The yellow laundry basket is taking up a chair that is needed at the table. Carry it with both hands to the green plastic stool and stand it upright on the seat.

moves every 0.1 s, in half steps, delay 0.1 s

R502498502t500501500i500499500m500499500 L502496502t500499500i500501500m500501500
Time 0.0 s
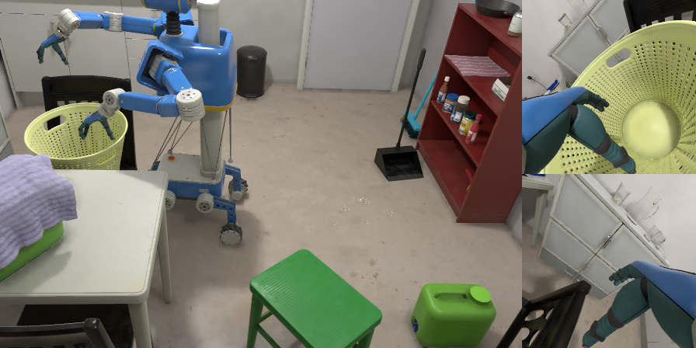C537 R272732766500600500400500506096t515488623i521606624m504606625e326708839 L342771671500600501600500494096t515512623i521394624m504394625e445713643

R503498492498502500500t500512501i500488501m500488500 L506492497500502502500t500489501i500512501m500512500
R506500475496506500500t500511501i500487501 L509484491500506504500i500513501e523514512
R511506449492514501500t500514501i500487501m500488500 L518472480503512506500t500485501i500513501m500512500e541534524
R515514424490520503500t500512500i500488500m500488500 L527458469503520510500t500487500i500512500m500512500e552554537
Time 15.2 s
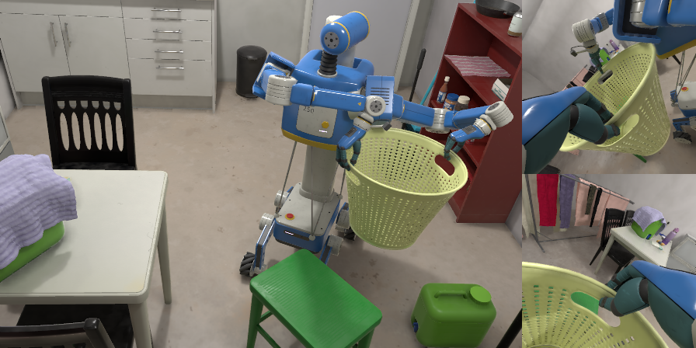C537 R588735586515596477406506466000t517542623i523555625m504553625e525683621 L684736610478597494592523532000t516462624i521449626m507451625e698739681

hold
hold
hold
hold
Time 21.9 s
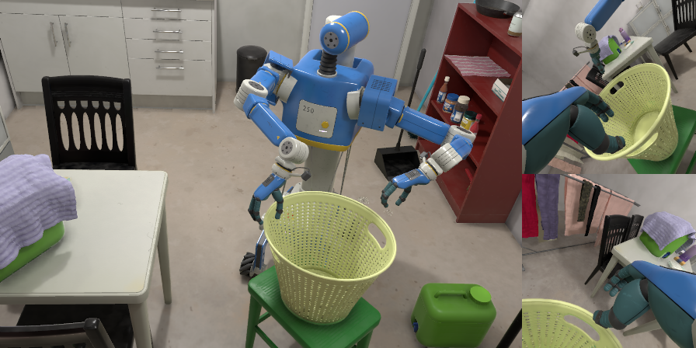C537 R517744524514596477406506466041t515519624i521575625m504575626e499690621 L620745550477597494592524533041t515481624i521425625m504425625e695727624

hold
hold
hold
hold
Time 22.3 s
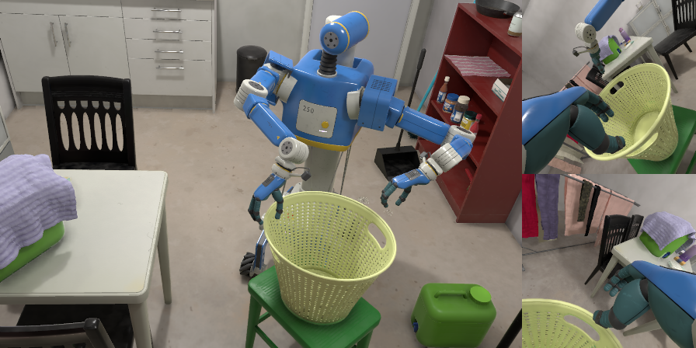C537 R517744524514596477406506466041t515519624i521575625m504575626e499690621 L620745550477597494592524532041t515481624i521425625m504425625e695727624

hold
hold
hold
hold
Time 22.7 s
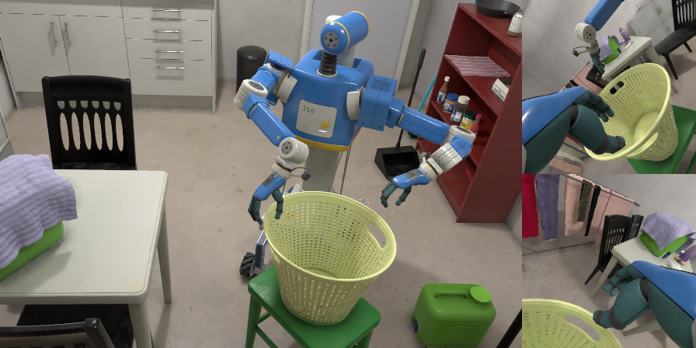C537 R517744524514596477406506466041t515519624i521575625m504575626e499690621 L620745550477597494592524532041t515481624i521425625m504425625e695727624

done
